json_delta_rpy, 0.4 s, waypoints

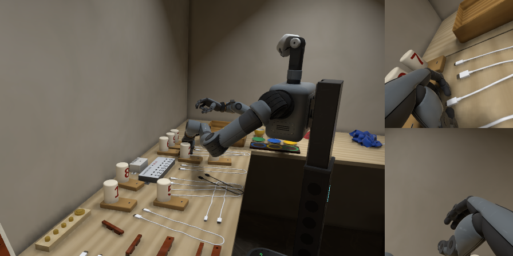R 593 -104 261, 33 87 -36, 82 -8 57, 34, tips 17 22 123, 26 72 124, 6 72 124, -13 40 67. L 609 -7 3, 0 -1 -100, -73 68 -1, 12, tips 17 -27 108, 26 -66 109, 6 -44 75, -13 -40 66. Base. Camera -222 1423 607, 48 -84 -26, -86 -50 3

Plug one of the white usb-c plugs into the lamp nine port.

{"right": {"position": {"x": 0.1, "y": -0.1, "z": 0.1}, "thumb": {"thumb_x": 0.1, "thumb_y": -0.3, "thumb_z": 0.0}, "index": {"index_x": -0.2, "index_y": 0.1, "index_z": 0.0}, "middle": {"middle_x": 0.0, "middle_y": 0.2, "middle_z": 0.1}, "ring": {"ring_x": 0.1, "ring_y": 0.0, "ring_z": -0.7}}, "left": {"position": {"x": 0.1, "y": 0.0, "z": -2.1}, "grip": 0.07, "thumb": {"thumb_x": 0.0, "thumb_y": -4.0, "thumb_z": 0.0}, "index": {"index_x": 0.0, "index_y": 4.0, "index_z": 0.0}, "middle": {"middle_x": 0.0, "middle_y": 0.2, "middle_z": 0.4}, "ring": {"ring_x": 0.1, "ring_y": 0.0, "ring_z": -0.2}}}
